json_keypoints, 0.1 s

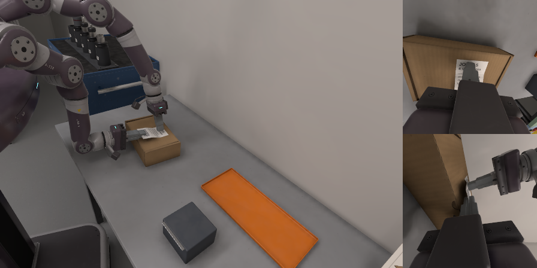R 454 91 92, 97 23 -12, 12 3 99, 0. L 535 121 90, 12 -19 -97, 21 -95 21, 0. Base. Camera 375 -708 683, 32 74 -59, 94 -33 9
{"right": {"points": [338.3, 63.4, 106.6, 453.0, 90.4, 81.7, 455.4, 90.9, 101.9]}, "left": {"points": [520.8, 143.1, 207.4, 537.3, 111.0, 92.5, 533.0, 130.1, 88.3]}, "base": [0.0, 0.0, 0.000]}

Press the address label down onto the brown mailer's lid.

{"right": {"points": [337.8, 63.9, 106.8, 451.9, 90.7, 76.8, 455.6, 91.6, 106.9]}, "left": {"points": [520.5, 142.4, 203.5, 537.1, 110.1, 88.7, 532.9, 129.2, 84.5]}}
